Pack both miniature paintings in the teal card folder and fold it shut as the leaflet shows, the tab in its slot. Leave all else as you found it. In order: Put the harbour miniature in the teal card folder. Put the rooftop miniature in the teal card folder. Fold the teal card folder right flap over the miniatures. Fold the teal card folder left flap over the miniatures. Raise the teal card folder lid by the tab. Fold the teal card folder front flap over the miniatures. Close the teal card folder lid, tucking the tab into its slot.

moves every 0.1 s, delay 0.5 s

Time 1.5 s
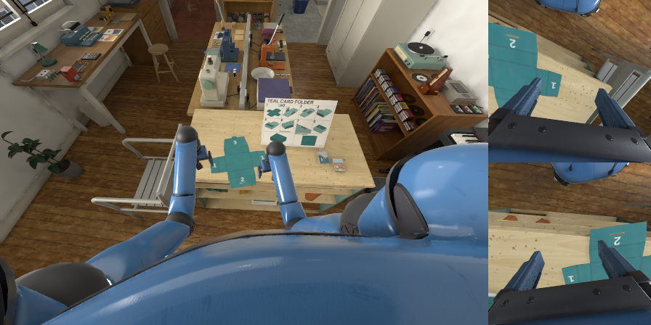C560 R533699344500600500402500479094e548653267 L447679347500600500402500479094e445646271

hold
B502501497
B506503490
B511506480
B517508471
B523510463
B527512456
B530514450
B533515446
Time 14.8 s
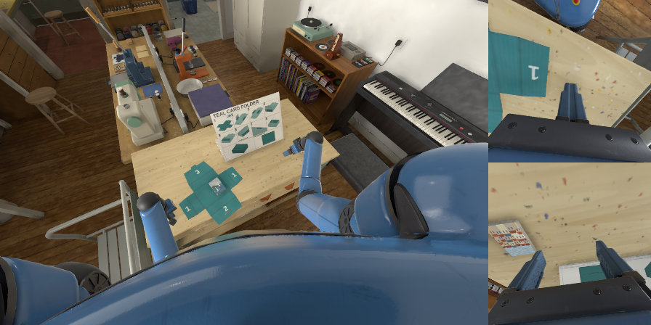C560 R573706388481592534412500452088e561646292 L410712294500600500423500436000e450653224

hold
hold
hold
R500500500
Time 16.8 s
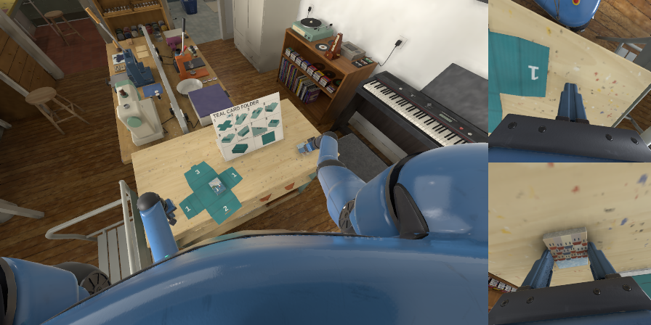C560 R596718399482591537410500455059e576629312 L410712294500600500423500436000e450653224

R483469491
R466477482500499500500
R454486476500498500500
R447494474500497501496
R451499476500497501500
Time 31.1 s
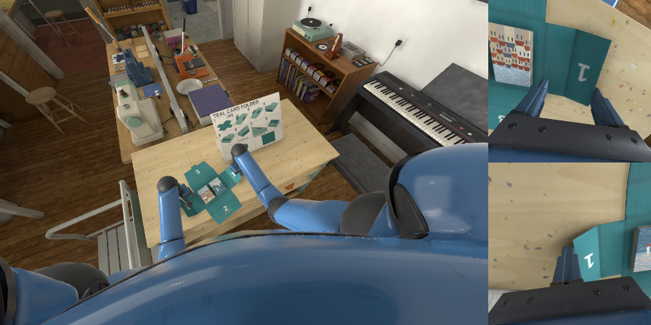C560 R494715353500600500423500437000e534648284 L423715314502600502423503436073e444654236

R477489481491500511500 L522485518503500494500
R475493480486500517500 L524488520505500491500
R475500479483500521500 L524495521503500488500
R475506480482500522500 L523501520500499487500
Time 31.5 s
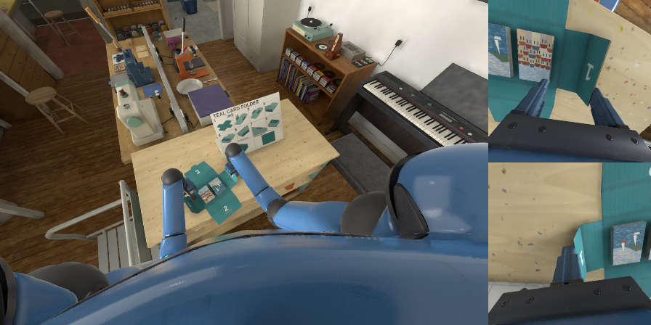C560 R489708349500600500423500436000e533648282 L428709318500600501423501436073e443654239

R479509483484500519500 L520508518495500493500
R484508487487500515500 L517514514489501500500
R491506492492500509500 L511514509487502505500
R496504496497500504500 L505510504488502507500
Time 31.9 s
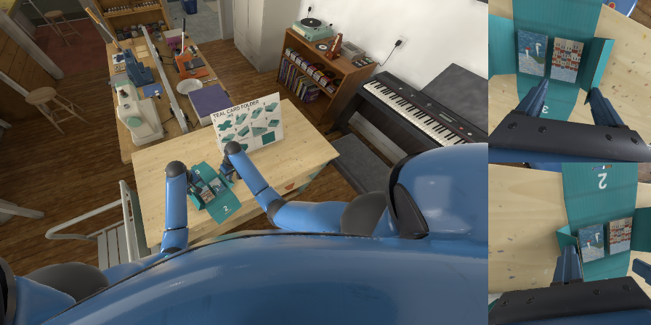C560 R477703340480597484426474438000e532648282 L440702327511599506424512436073e443653244

L502505501493501505500
R500501499
hold
hold
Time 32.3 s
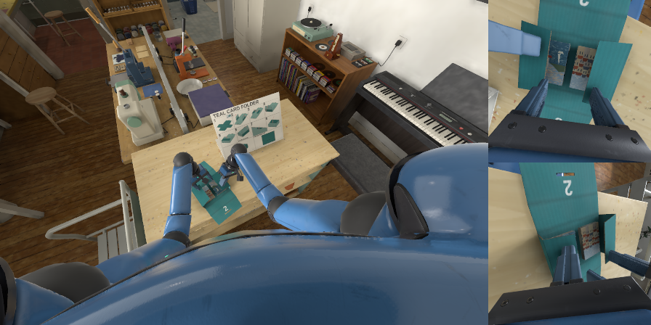C560 R469707333457582463436443448000e533648285 L448706334517598495425510435073e443651256

hold
hold
R512489496504494499527 L500500500500500500494
R522480491509487499500
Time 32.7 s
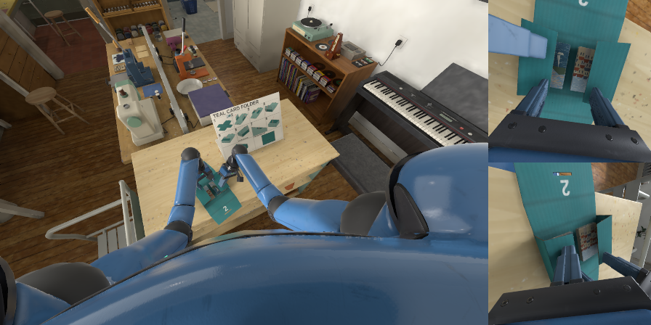C560 R468708332455581462438441448000e533648285 L449708335511598486423500436073e444649263

R522486486514481499500
R519497481517476498500
R517503479519473498500 L500500500
R516505478519473498500
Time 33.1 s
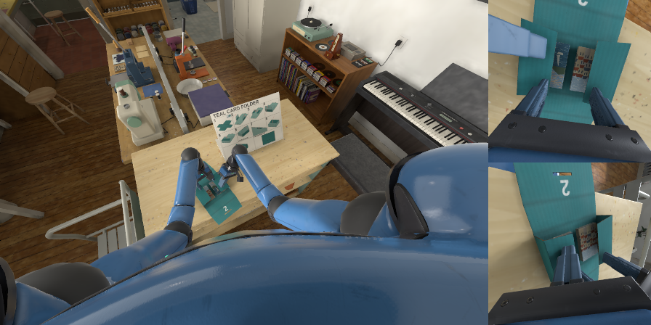C560 R469707332456582463438442447000e533648285 L449708335511598486423500436073e444649263

R515505478519473498500
R515505478519473498500
R515505479519474498500
R514506479518474498500
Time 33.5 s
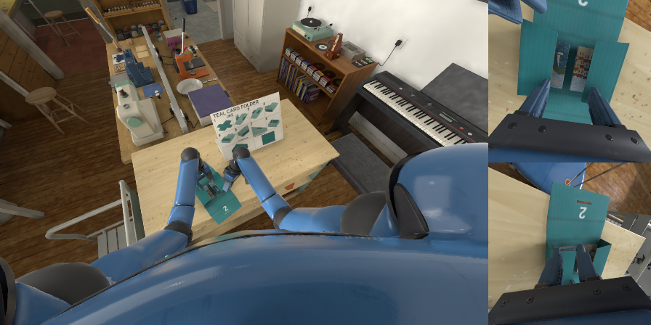C560 R478702325468590471458459419027e538651276 L449708335511598486423500436067e444649263

R512507479518473498500
R510510478519474498500
R507518470519475499500
R505525463517476499500
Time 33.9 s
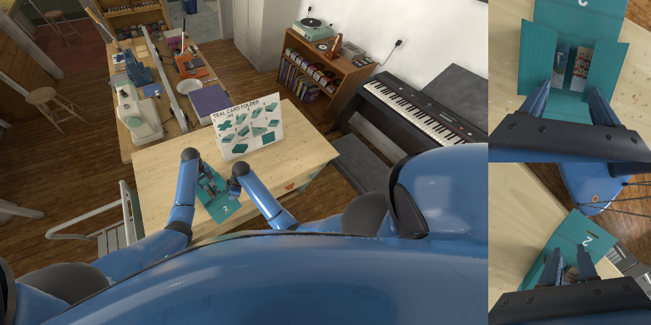C560 R484704316479597486491484402027e546654262 L449708335511598486423500436067e444649263

R502525467514480499500
R500521475510485499500
R499512486505492500500
hold
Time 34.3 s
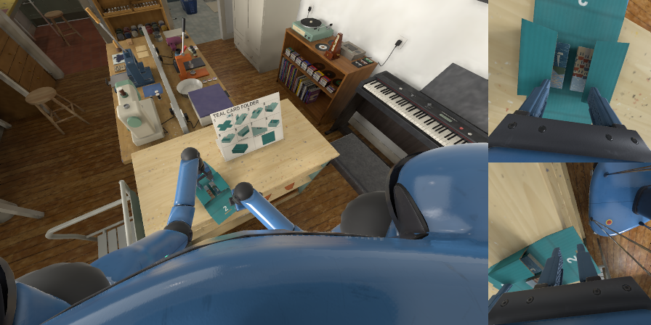C560 R490708307484598507532512406027e558653249 L449708335511598486423500436067e444649263

hold
hold
R498509501502501502500
R495518503504501504500
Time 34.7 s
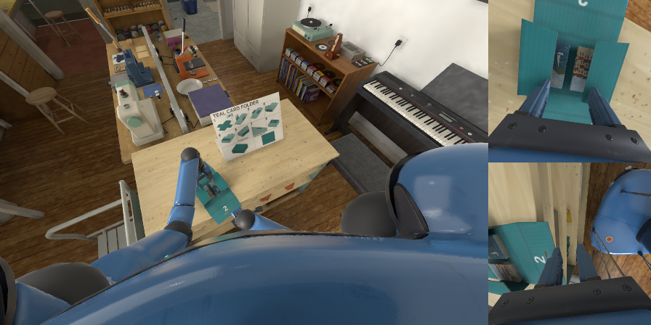C560 R491719292481595524560531426027e573650245 L448708335511598486423500436067e444649264

R494519505505500505500
R494514508506500505500
R495506507505500504500
R496499505504500503500
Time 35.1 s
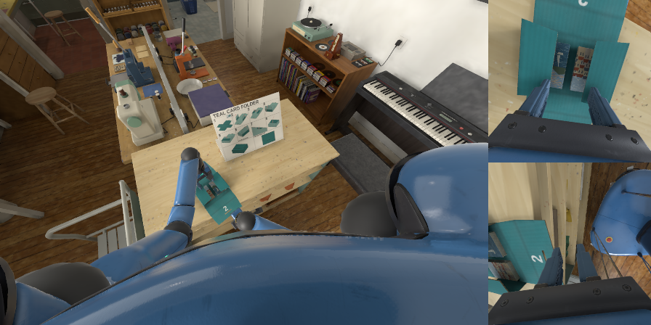C560 R491720292480595525560532427027e574650245 L449708335511598486423500436067e444649263

R497492503504500503500
R498485502504500503500
R497479504504500503500
R495475506503500503500
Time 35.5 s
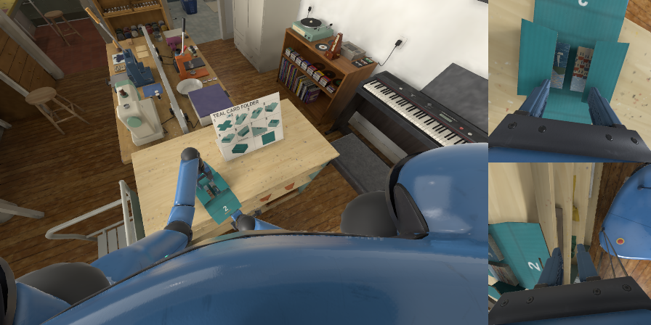C560 R488727295474591532557542429027e574650246 L449708335511598486423500436067e444649263

R492472509503500503500
R490472512504500503500
R487473516505500504500
R484474520505500504500
